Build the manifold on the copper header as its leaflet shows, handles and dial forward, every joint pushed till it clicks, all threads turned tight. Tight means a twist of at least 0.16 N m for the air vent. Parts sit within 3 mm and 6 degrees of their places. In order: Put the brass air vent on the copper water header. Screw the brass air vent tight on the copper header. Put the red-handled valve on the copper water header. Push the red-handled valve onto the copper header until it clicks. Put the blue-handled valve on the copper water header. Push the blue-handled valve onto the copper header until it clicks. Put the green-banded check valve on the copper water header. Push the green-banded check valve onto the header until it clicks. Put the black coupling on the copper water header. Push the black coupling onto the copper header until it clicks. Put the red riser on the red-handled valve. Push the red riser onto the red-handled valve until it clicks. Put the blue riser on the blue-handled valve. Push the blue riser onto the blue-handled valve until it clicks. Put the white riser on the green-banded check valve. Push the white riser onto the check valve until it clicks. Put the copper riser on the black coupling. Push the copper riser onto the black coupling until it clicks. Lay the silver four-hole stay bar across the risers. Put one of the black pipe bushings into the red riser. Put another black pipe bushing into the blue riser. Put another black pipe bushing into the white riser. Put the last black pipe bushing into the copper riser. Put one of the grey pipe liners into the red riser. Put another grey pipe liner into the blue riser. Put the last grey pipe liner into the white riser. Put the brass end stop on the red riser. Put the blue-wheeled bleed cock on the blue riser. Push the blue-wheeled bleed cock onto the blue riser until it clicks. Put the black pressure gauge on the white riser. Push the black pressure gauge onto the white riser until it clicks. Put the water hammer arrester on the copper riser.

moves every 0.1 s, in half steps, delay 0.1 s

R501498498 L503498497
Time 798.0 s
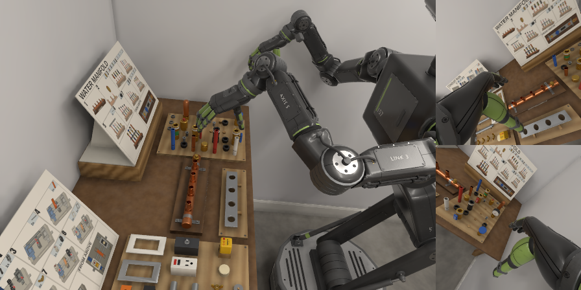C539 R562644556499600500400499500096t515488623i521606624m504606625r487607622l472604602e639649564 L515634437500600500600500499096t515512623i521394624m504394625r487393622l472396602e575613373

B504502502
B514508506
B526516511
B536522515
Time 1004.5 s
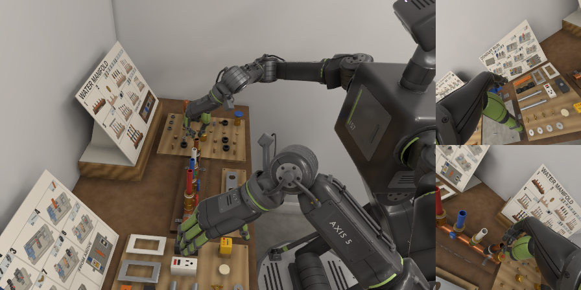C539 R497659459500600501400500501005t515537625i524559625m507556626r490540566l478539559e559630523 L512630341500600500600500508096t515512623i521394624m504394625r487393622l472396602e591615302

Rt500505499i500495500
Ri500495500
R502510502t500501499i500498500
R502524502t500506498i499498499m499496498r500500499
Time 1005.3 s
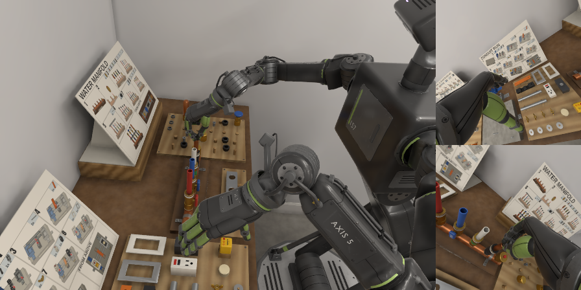C539 R497662459499600501400499501000t515542624i523552625m506549624r490541564l479540558e559632524 L512630341500600500600500508096t515512623i521394624m504394625r487393622l472396602e591615302

Rt501512496m500495498r500500497l500500498
Rt501513495i499496498r500500497l500500498
R504518501t501514495i499495498m499494498l500501498
R504504501t501515494m499493497r500501498l500501498
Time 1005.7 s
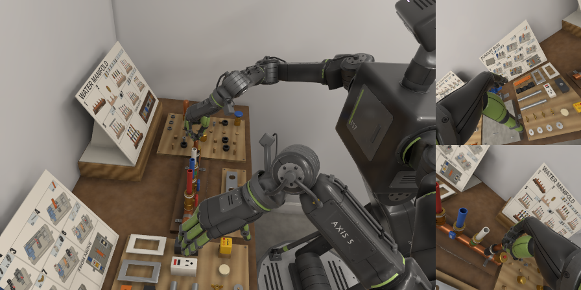C539 R497662459498600501400498501000t515542624i523552625m506550624r490540560l479540555e559632523 L512630341500600500600500508096t515512623i521394624m504394625r487393622l472396602e591615302

R502488502t502517494i499494498l500501498
R502476502
R504476501r499501498l500501498
Rt501515493i498493497m500492496
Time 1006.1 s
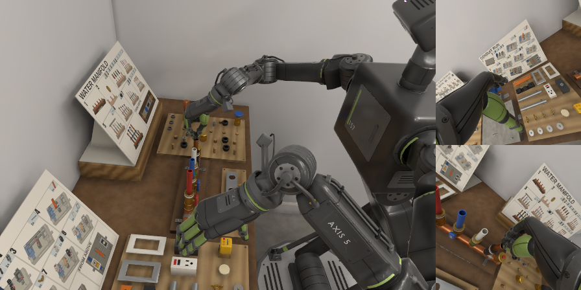C539 R496660459500600501400500501000t515545624i523552625m506550625r490541558l479541553e559631523 L511630341500600500600500508096t515512623i521394624m504394625r487393622l472396602e591615302

hold
Rr500501499
hold
Rr500501499
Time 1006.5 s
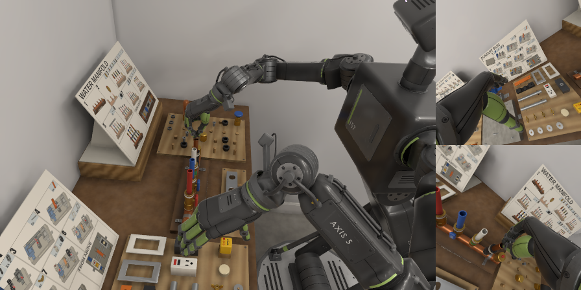C539 R497659459500600501400500501000t516544624i523552625m507550625r490542556l478542551e558631523 L512630341500600500600500508096t515512623i521394624m504394625r487393622l472396602e591615302

Rt501512496i499495498m498494497r500501498l500501499
R502496502t500503499i501500500m498499499l500501498
Rt500502499r500500501l500500501
Rm500499500r500499503l501498503
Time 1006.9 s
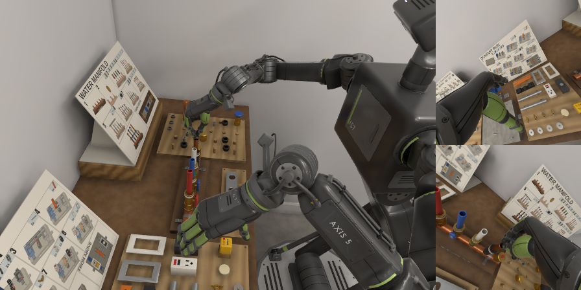C539 R497659459500600501400500501000t516544624i524553625m506550625r490543555l478543550e558631523 L512630341500600500600500508096t515512623i521394624m504394625r487393622l472396602e591615302

R502498502r500499504
Rr500499503l501499503
hold
Rt500501499i500502500m500499499
Rt499489502i501512503m500506501r500498504l501499501
